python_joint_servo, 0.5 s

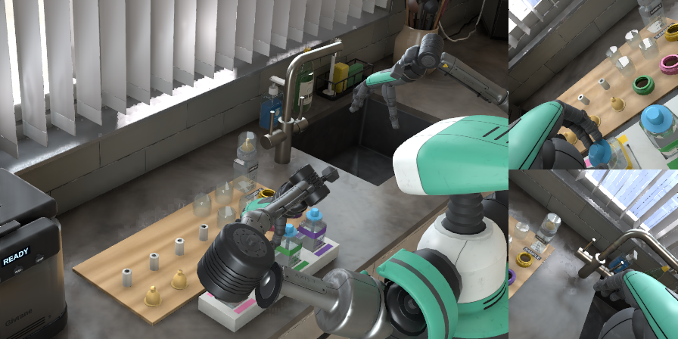R joints 137 81 -95 112 -91 87 -149, 463 -347 254, 0 0 -100, 100 0 0, 96, tips 15 -12 123, 21 106 124, 4 106 125, -13 107 122, -28 104 102. L joints 136 50 -110 134 77 -76 86, 420 98 128, 0 0 -100, -100 -1 0, 26, tips 15 -27 124, 23 -69 126, 6 -67 125, -10 -40 66, -21 -39 59. Torso joints 232. Base. Camera -423 1208 1131, 53 -67 -51, -76 -65 7
right.servo_j([2.388, 1.410, -1.656, 1.948, -1.589, 1.516, -2.605])
right.gripper.move(0.096)
right.move_thumb(0.015, -0.012, 0.123)
right.move_index(0.021, 0.106, 0.124)
right.move_middle(0.004, 0.106, 0.125)
right.move_ring(-0.013, 0.107, 0.122)
right.move_little(-0.028, 0.104, 0.102)
left.servo_j([2.381, 0.867, -1.922, 2.340, 1.343, -1.328, 1.506])
left.gripper.move(0.026)
left.move_thumb(0.015, -0.027, 0.124)
left.move_index(0.023, -0.069, 0.126)
left.move_middle(0.006, -0.067, 0.125)
left.move_ring(-0.010, -0.040, 0.066)
left.move_little(-0.021, -0.039, 0.059)
torso.move(0.232)
base.move(0.000, 0.000, 0.000)

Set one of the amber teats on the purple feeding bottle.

right.servo_j([2.384, 1.409, -1.660, 1.949, -1.591, 1.512, -2.604])
left.servo_j([2.386, 0.859, -1.904, 2.191, 1.402, -1.314, 1.359])
left.gripper.move(0.041)
left.move_thumb(0.015, -0.020, 0.124)
left.move_index(0.023, -0.075, 0.126)
left.move_middle(0.006, -0.075, 0.125)
left.move_ring(-0.010, -0.040, 0.065)
torso.move(0.233)
